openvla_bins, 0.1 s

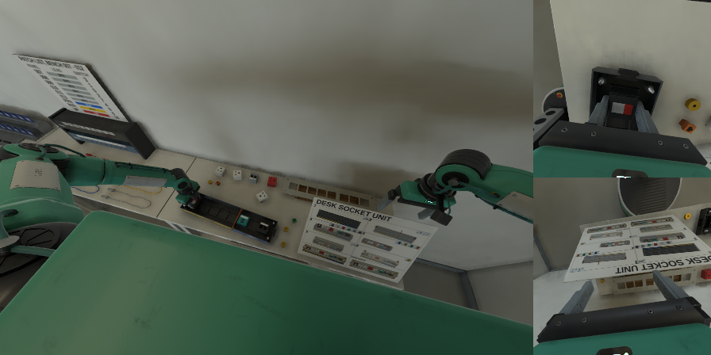R 418 103 552, 0 57 82, -97 -20 14, 110. L -366 125 911, 0 57 82, 37 -76 53, 47. Base. Head 14 55. Camera 856, 0 -57 -82

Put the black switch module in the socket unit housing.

128 128 128 128 128 128 255 128 129 129 128 128 128 86 128 128 128 128 128
